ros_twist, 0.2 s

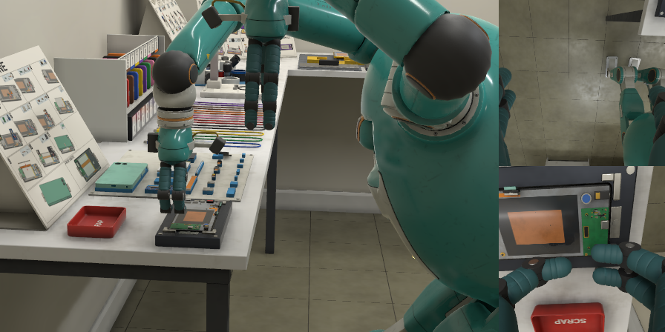R 480 146 808, -1 0 -100, -1 100 0, 17, tips 0 -18 130, 12 16 131, -12 17 130. L 321 383 1038, 0 0 -100, 0 -100 0, 126, tips 0 75 145, 12 -74 147, -12 -74 147. Base. Camera 250 1468 1251, 8 -96 -26, -100 -9 2

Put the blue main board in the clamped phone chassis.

right_twist: {linear: {x: 0.066, y: -0.185, z: 0.013}, angular: {x: 0.00, y: 0.00, z: 0.00}}
right_gripper: {position: 0.016}
right_thumb: {thumb_x: 0.000, thumb_y: -0.006, thumb_z: -0.002}
right_index: {index_x: 0.000, index_y: -0.005, index_z: -0.005}
right_middle: {middle_x: 0.000, middle_y: 0.000, middle_z: 0.000}
left_twist: {linear: {x: 0.000, y: 0.000, z: 0.000}, angular: {x: 0.00, y: 0.00, z: 0.00}}
left_gripper: {position: 0.126}
left_thumb: {thumb_x: 0.000, thumb_y: 0.000, thumb_z: 0.000}
left_index: {index_x: 0.000, index_y: 0.000, index_z: 0.000}
left_middle: {middle_x: 0.000, middle_y: 0.000, middle_z: 0.000}
cmd_vel: {linear: {x: 0.000, y: 0.000}, angular: {z: 0.00}}
